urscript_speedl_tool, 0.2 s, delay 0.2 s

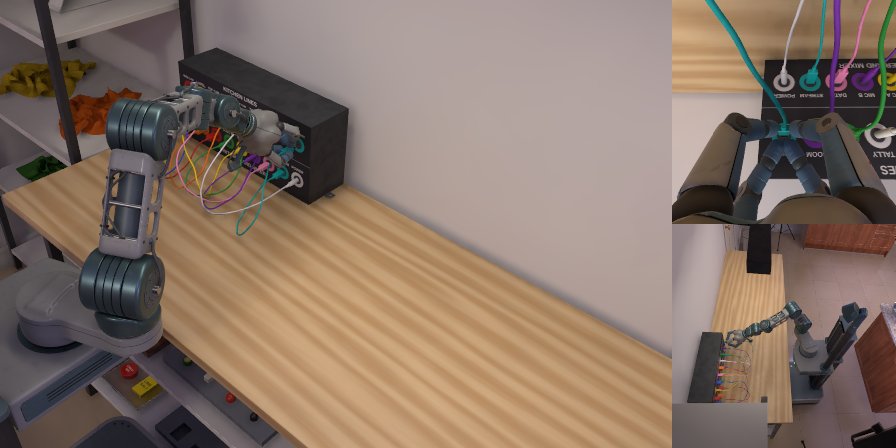R -76 846 1380, 51 64 57, -22 -54 81, 14, tips 0 -22 157, 21 0 156, 0 11 153, -12 0 153. Base. Camera 1026, 3 62 79, 100 -5 0

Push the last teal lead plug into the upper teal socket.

speedl(in_tool([-0.009, 0.004, 0.005, 0.00, 0.00, 0.00]), a=5)
rq_move(255)
set_thumb([0.000, 0.019, -0.012])
set_index([-0.028, 0.000, -0.013])
set_middle([0.000, -0.026, -0.017])
set_ring([0.022, 0.000, -0.012])
set_base([0.000, 0.000, 0.00])
